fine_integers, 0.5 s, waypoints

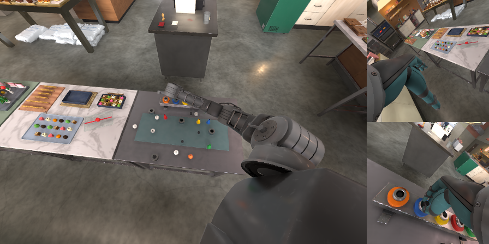R 547 -544 85, 0 0 -100, 30 -95 0, 12, tips 15 31 125, 24 57 126, 6 59 125, -10 43 56. L 553 292 437, 0 0 -100, -100 0 0, 96, tips 15 12 123, 21 -106 124, 4 -106 125, -13 -107 122. Base. Head -60 62. Camera 193 -56 818, 24 -41 -88, -86 -50 0
54669,-54441,8494,31023,4719,-3,1199,1474,3073,12454,2434,5684,12573,573,5860,12527,-984,4315,5580,55292,29231,43728,22215,-22209,11,9600,1512,1201,12308,2107,-10567,12423,401,-10620,12530,-1250,-10691,12154,0,0,0,-10424,10798

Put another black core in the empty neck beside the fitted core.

54637,-54458,8549,31030,4718,-12,3193,1470,2358,12450,2381,7007,12564,573,6977,12529,-980,3998,6351,55321,29209,43702,22215,-22209,8,9600,1512,1201,12308,2108,-10567,12423,401,-10620,12530,-1250,-10691,12154,2,-7,4,-10411,10795
